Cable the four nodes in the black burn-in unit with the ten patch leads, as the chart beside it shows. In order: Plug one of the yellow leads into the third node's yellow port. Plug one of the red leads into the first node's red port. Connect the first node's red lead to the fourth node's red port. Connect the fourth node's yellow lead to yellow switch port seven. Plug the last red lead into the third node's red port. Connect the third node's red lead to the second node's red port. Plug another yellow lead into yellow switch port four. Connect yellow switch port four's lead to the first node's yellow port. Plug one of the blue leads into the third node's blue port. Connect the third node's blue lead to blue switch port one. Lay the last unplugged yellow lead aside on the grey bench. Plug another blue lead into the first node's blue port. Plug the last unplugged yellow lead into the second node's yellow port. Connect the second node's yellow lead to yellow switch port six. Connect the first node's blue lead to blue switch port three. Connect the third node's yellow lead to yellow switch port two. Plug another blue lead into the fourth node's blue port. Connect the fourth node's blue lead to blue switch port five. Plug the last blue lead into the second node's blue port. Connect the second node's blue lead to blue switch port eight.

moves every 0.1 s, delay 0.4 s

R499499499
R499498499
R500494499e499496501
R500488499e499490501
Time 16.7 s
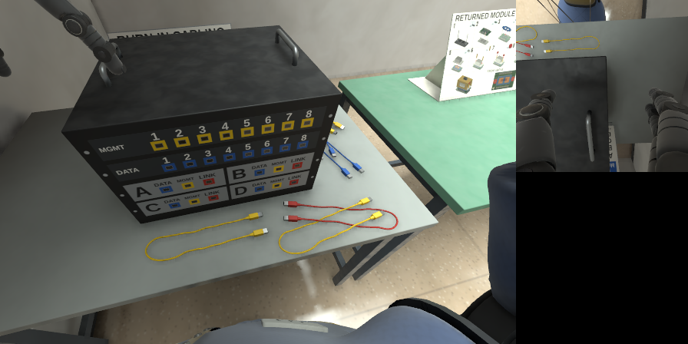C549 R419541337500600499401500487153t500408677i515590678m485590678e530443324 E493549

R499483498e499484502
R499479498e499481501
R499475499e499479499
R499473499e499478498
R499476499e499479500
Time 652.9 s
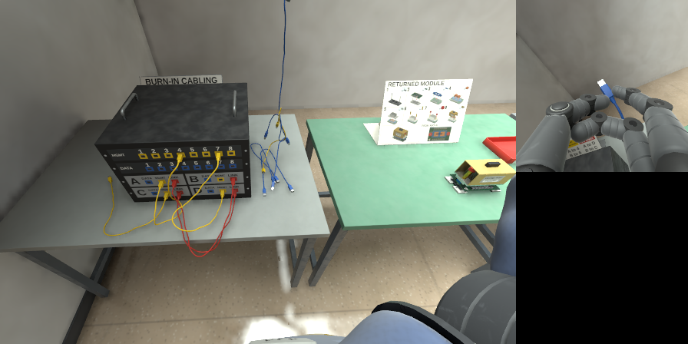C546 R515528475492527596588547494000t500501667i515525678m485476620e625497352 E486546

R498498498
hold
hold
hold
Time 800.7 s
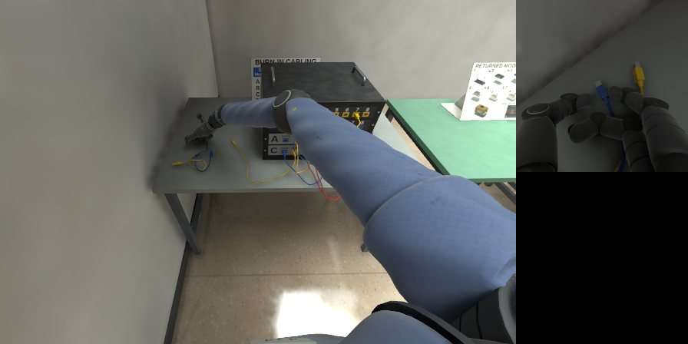C546 R411692489433570526559529576003t500472670i515519678m485475619e523582379 E486546

Ri500509503
Ri500510503
Rt500513499i500507502
Rt500518498i500501501
Rt500518497i500482492
Rt500518496i500482493
Rt500518494
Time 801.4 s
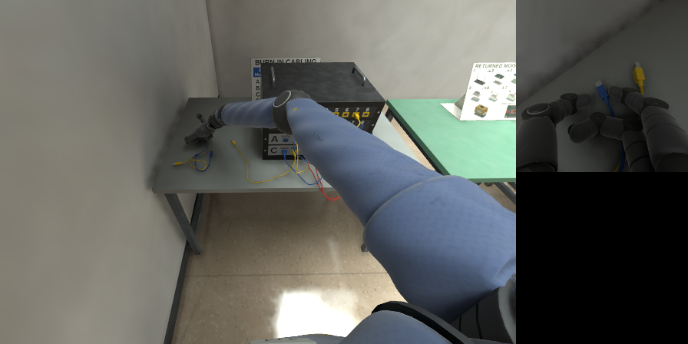C546 R411692489433569526559528576003t500472670i515520678m485475619e523582380 E486546

Rt500521490
R499500498t500522489
Rt500522489i500483493
Rt500521488
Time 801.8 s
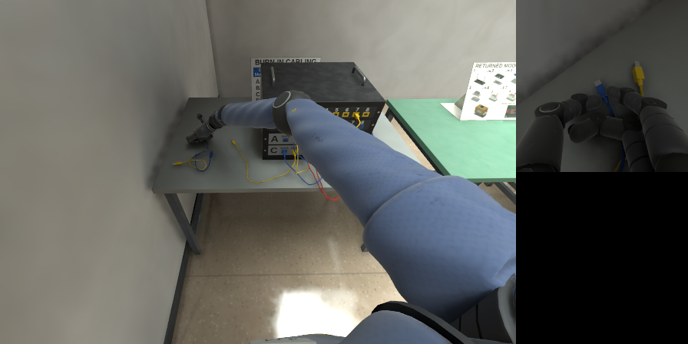C546 R411692489433570526559529576000t500488668i515515676m485475619e523582379 E486546

Rt500521488
Rt500521488
hold
hold
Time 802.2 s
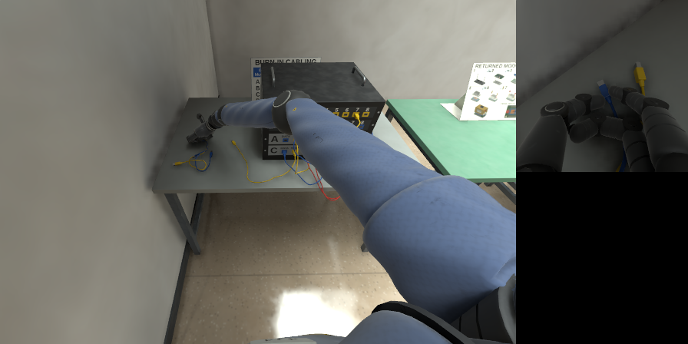C546 R410692489433570526559529576000t500494669i515520678m485475619e523582380 E486546

R503492498
R506480497
R511466495500502500500
R516458490500504500500
R521459484500506501500
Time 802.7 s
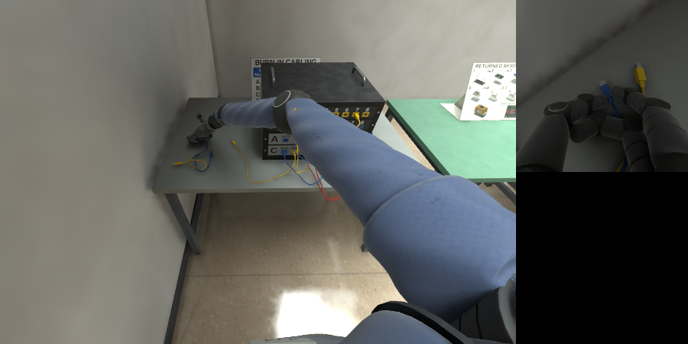C546 R410691489433569526558529576000t500497670i515523678m485475619e523582380 E486546

R524464480500508501500
R528472477500510501500
R530476474500512501500
R531480473500512501500
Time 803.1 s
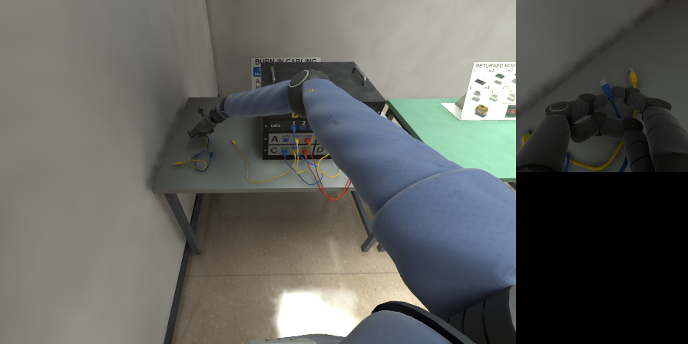C547 R414682487434570527561529574000t500499669i515524679m485476619e535568383 E486546

R532480472500513502500
R533482472500514501500
R532483472500514501500
R532486470500514500500
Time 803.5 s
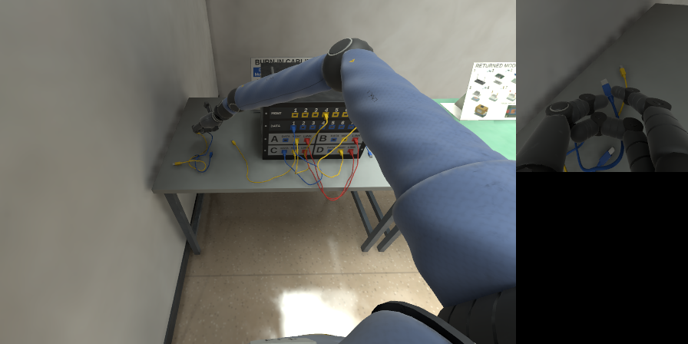C546 R427668477438568539571529564000t500499669i515524679m485476619e556552386 E486546

R533489470500514500500e528489494
R533491469500514500500e522489495
R533494468499514499500e521494495
R532496468499514499500e516495496
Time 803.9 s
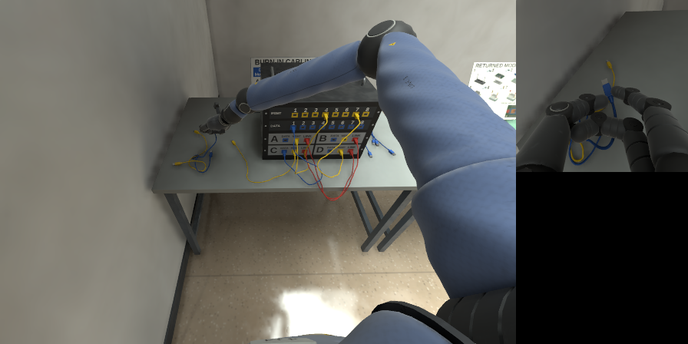C546 R441660466445566551582531548000t500499669i515524679m485476619e574544384 E486546

R532499468499514498500e512498497
R532500468499514498500e508498498
R532500469499515498500
R534499470499515498500
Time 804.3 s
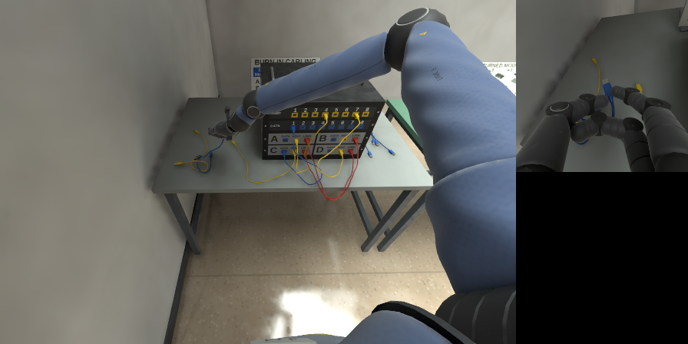C546 R456657454457566561590531530000t500499669i515524679m485476619e586539381 E486546

R534499472498515498500
R536500475498515499500
R537501477499516499500e500499499
R540501480499516499500e497499501
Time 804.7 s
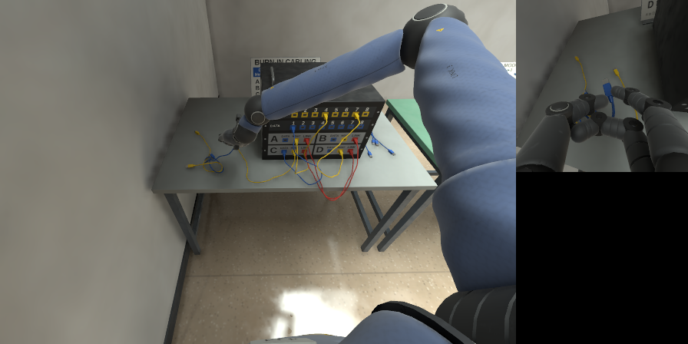C546 R470657440471568568595530511000t500499669i515524679m485476620e591537380 E486546

R540501483498516499500e497499501
R541501485498516499500e500500500
R543501486499516500500e503500499
R544502490499514500500e512500496
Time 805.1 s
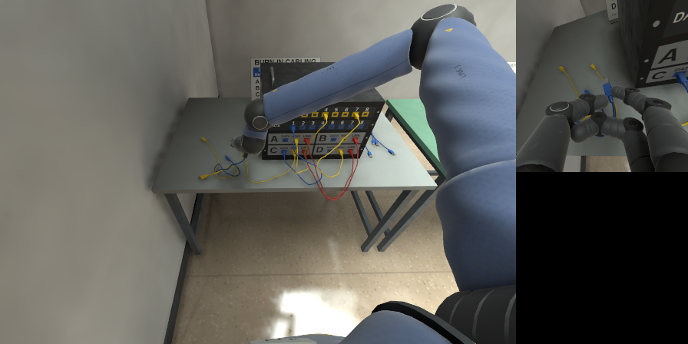C546 R487657430485569571595530491000t500499669i515524679m485476620e594537379 E486546

R544503496499510499500e521501493
R542503505499506499500
R537503513500503499500
R527504519
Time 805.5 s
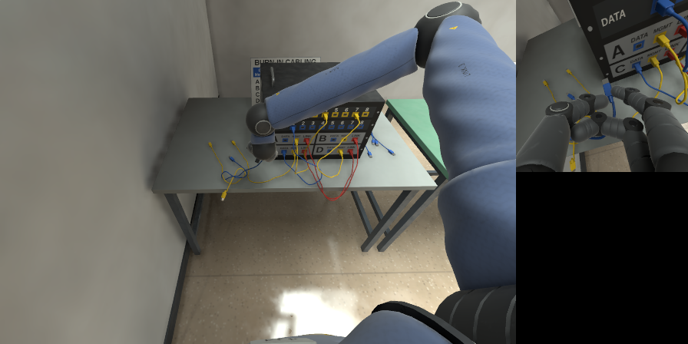C546 R505657423500570571590530470000t500499669i515524679m485476620e596536378 E486546

R516505522
R508504522
R504503518
R502501510500500500500
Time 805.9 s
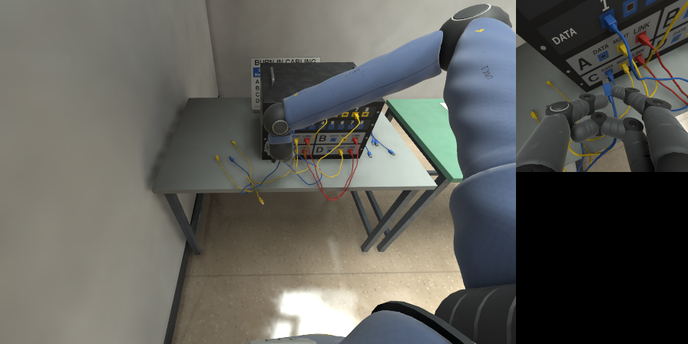C546 R523659425507571570587530461000t500499669i515524679m485476620e609537374 E486546

hold
hold
hold
R499498499
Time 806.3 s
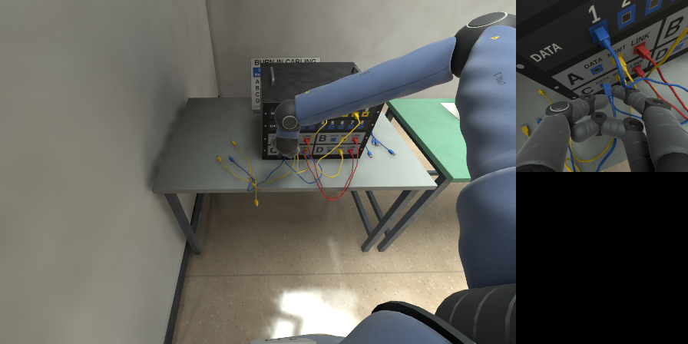C546 R527661434508571570587529461000t500499669i515524679m485476620e614540371 E486546

hold
Re500499500
R498498499
R498498499
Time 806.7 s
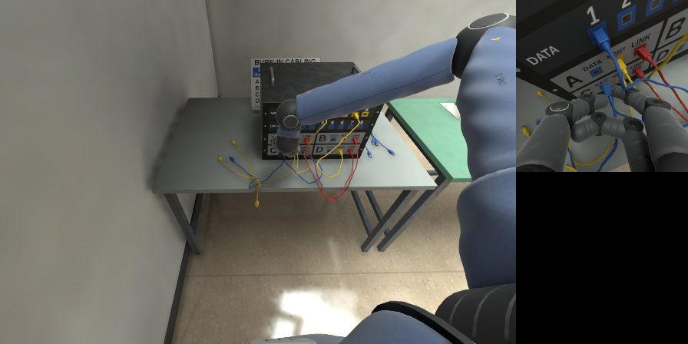C546 R528661435508571570587529461000t500499669i515524679m485476620e615540371 E486546

hold
hold
hold
hold
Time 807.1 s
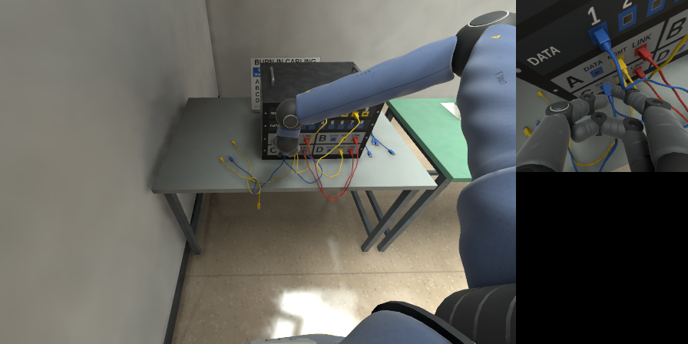C546 R528661435507571570587529461000t500499669i515524679m485476620e614539371 E486546

hold
hold
hold
hold
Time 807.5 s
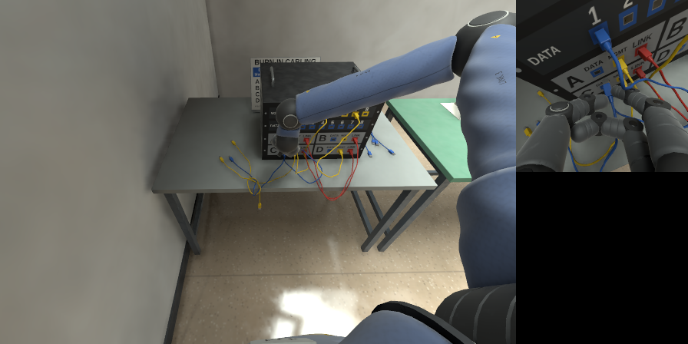C546 R528661435507571570587529461000t500499669i515524679m485476620e614539371 E486546

R500498501500497501500
R500498503500494503500
R500498503500493504500e534509482
R500497504501492505500e538516481
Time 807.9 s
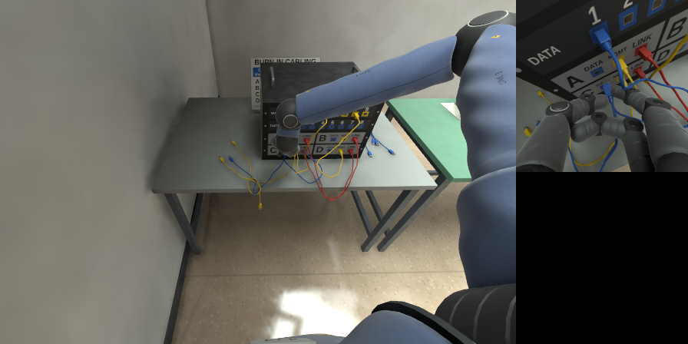C546 R528661435507571570587529461000t500499669i515524679m485476620e614539371 E486546

R500497504501492505500e538518480
R500496504501493504500e533517480
R499496502501495503500
R499497500
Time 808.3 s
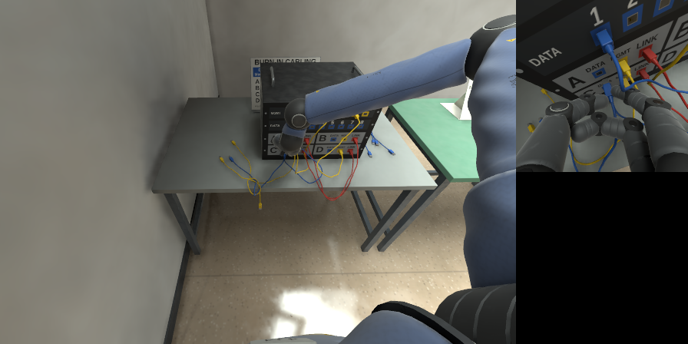C546 R528661437501572570589532466000t500499669i515524679m485476620e622540368 E486546

hold
hold
hold
hold
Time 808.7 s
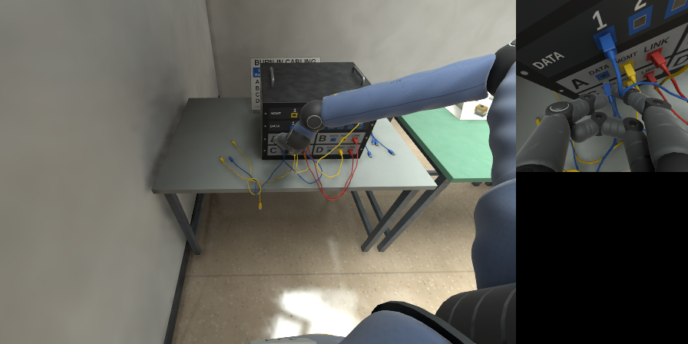C546 R527661439491571570589537474000t500499669i515524679m485476620e633546361 E486546

hold
hold
hold
R500498498
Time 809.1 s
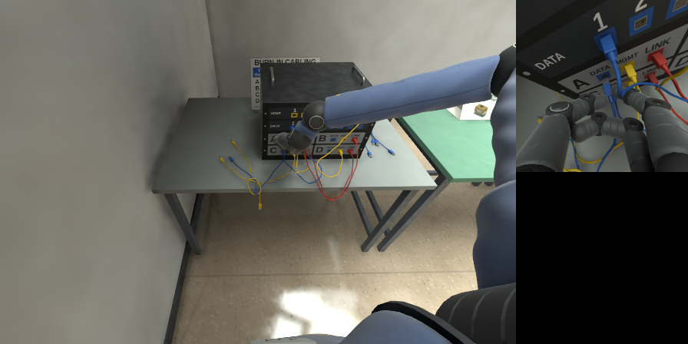C546 R527661439490570570589537475000t500499669i515524679m485476620e634546360 E486546

R500498499
R499498501
R498498502500499499500
R498498502
R499498502500500499500
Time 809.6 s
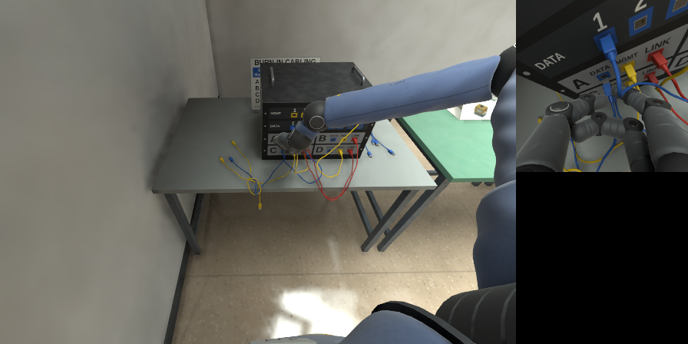C546 R527661439490570570589538475000t500499669i515524679m485476620e634546360 E486546

R499499502
R499499502500500500500
R500498502500500501500
R500498502500500502500
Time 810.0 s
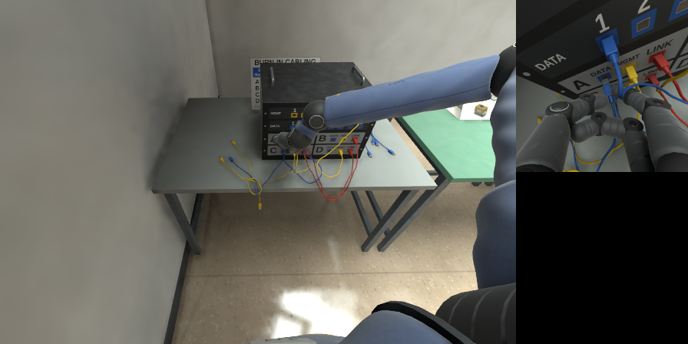C546 R527661440490571570590537476000t500499669i515524679m485476620e634546361 E486546

R500498501500500502500
R499499501
R499499501500500499500
R498500501500500496500
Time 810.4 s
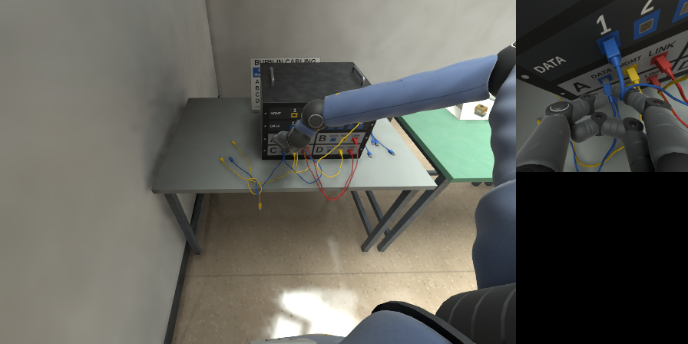C546 R527661441490571570590537476000t500499669i515524679m485476620e634546361 E486546

R498500501500500495500
R499499501500500496500
hold
hold
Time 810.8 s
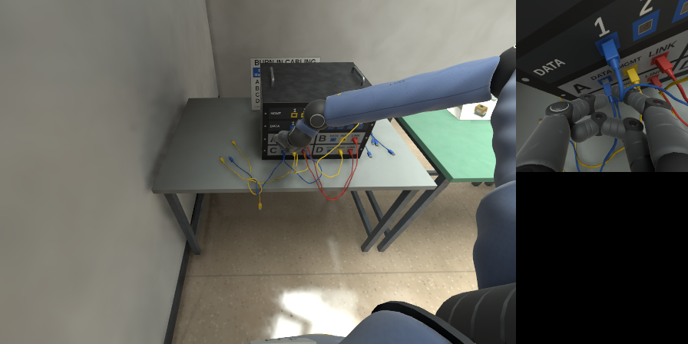C546 R527661442489571570589538475000t500500669i515525679m485476620e634546361 E486546

R500499501500500502500
R499499501500500503500
hold
hold
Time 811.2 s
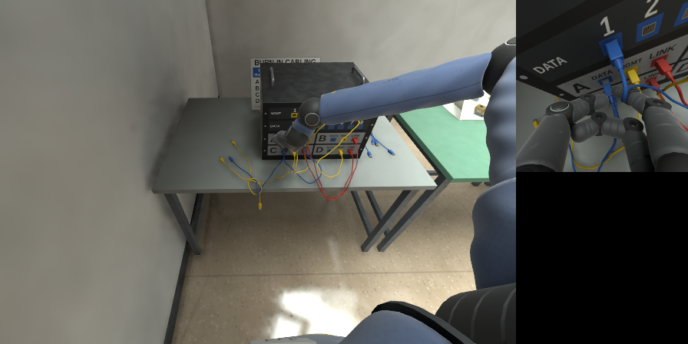C546 R527661442493571570591534475000t500500669i515525679m485476620e631546363 E486546

R499499501
hold
hold
hold
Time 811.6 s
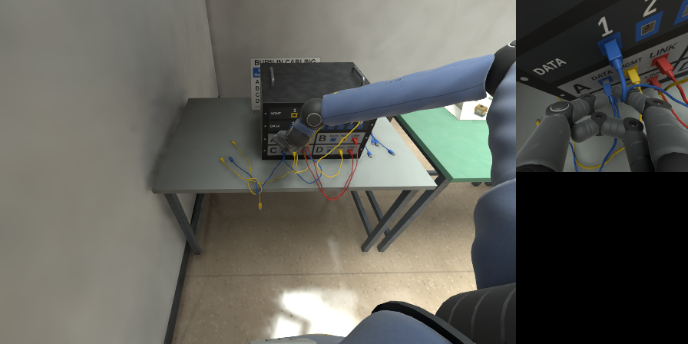C546 R527661442491571570590536475000t500500669i515525679m485476620e632546362 E486546

hold
hold
hold
hold
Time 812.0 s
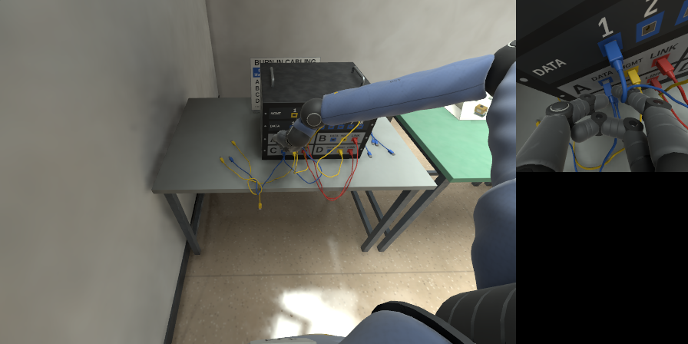C546 R527661442491571570590536475000t500500669i515525679m485476620e632546362 E486546

R499498502
R498498504
R498499504
hold
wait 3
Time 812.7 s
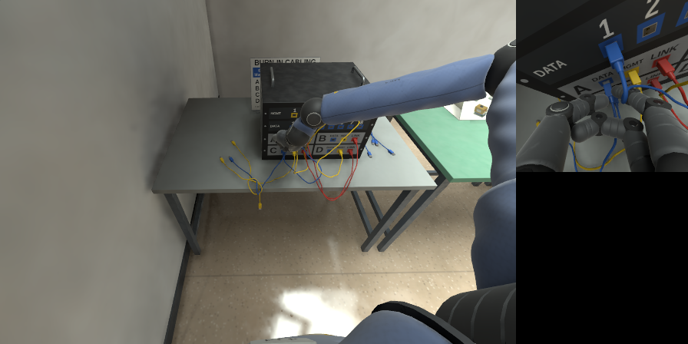C546 R527661443491571570590536475000t500500669i515525679m485476620e632546362 E486546

hold
hold
hold
R499498504
R498498506
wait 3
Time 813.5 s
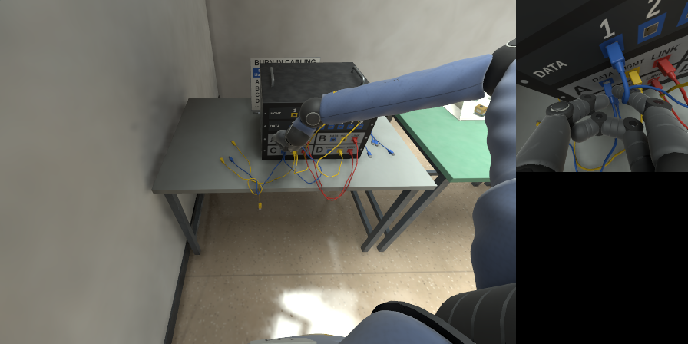C546 R527661443491571570590536475000t500500668i515526679m485476620e632546363 E486546

hold
R498499506
R498499508
hold
R498498504
hold
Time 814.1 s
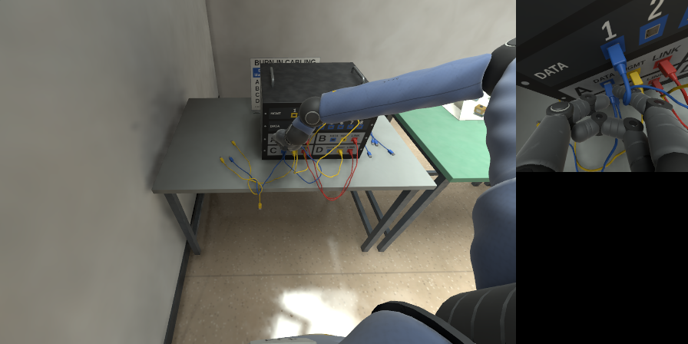C546 R526661444491571570590536475000t500501668i515527679m485476620e631546363 E486546

hold
R498498498
R498498493
R498498492
hold
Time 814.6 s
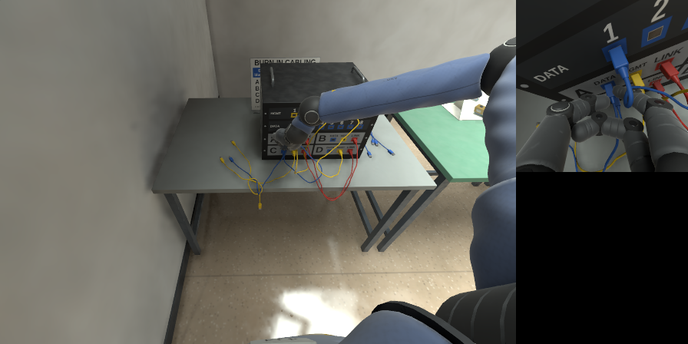C546 R526661445491571570590536474000t500502667i515527679m485476620e631546363 E486546

hold
hold
Rt500478508i500511500
Rt500484505i500511499
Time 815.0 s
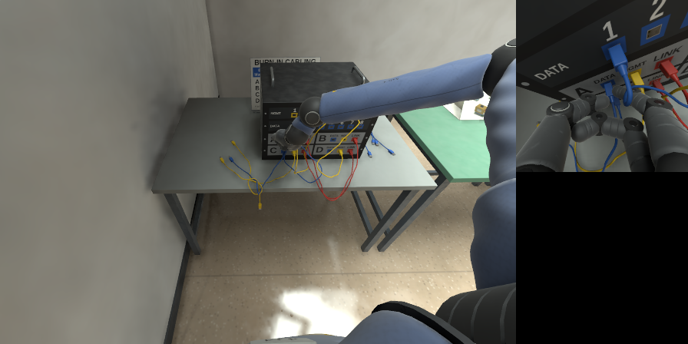C546 R526661443491571570590536475000t500501668i515526679m485476620e631546362 E486546

Rt500486503i500510498
Rt500489500i500508499
Rt500496498i500502500
Rt500501497i500499500
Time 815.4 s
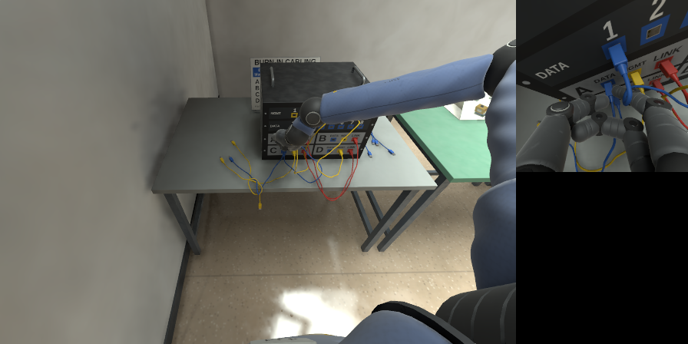C546 R526661443491571570590536475000t500499669i515526679m485476620e632546362 E486546

Rt500505496
Rt500505497i500498500
hold
hold
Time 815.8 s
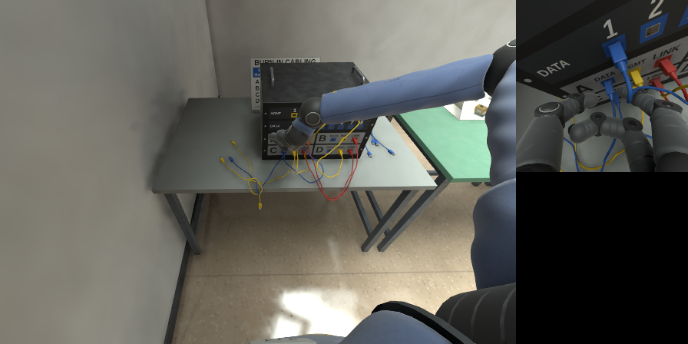C546 R526661443491571570590536475003t500481673i515537678m485475619e632546362 E486546

R499497491
R498494481
R497491469e506498495
R496488461e505495495
